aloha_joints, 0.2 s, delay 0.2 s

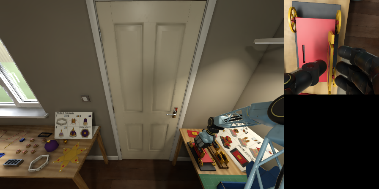R joints 35 40 25 108 -17 39 -107, 664 -144 145, -3 10 -99, -28 95 10, 16, tips 0 -21 176, 30 18 178, 0 18 178, -30 18 178. Torso joints 543. Base. Camera 29 226 940, 85 23 -47, 25 -97 0
[0.614, 0.693, 0.442, 1.887, -0.299, 0.684, -1.873, 0.10, 0.000, -0.021, 0.176, 0.030, 0.018, 0.178, 0.000, 0.018, 0.178, -0.030, 0.018, 0.178, 0.543, 0.000, 0.000, 0.000]

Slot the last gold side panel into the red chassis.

[0.657, 0.682, 0.467, 1.796, -0.272, 0.793, -1.923, 0.10, 0.000, -0.020, 0.176, 0.030, 0.018, 0.178, 0.000, 0.018, 0.178, -0.030, 0.017, 0.178, 0.543, 0.000, 0.000, 0.000]
